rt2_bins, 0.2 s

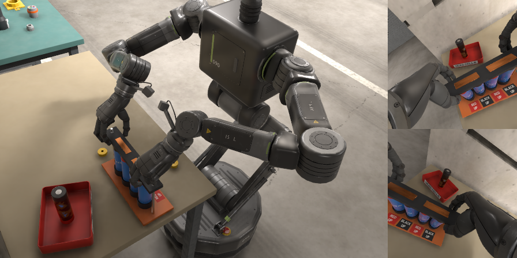R 486 -33 161, 1 17 -98, 100 -4 0, 44, tips 15 16 124, 24 75 125, 7 76 125, -10 43 56, -22 42 51. L 491 151 162, -1 -18 -98, -100 3 0, 44, tips 14 -16 124, 24 -75 125, 6 -76 125, -10 -43 56, -22 -42 51. Base. Camera 805 651 925, -49 -52 -69, -78 62 9

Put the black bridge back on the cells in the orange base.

0 128 124 143 125 128 131 96 128 122 128 128 135 128 128 134 128 128 127 131 127 128 130 125 127 143 130 131 129 96 128 134 128 128 122 128 128 122 128 128 129 131 128 129 130 128 128 128
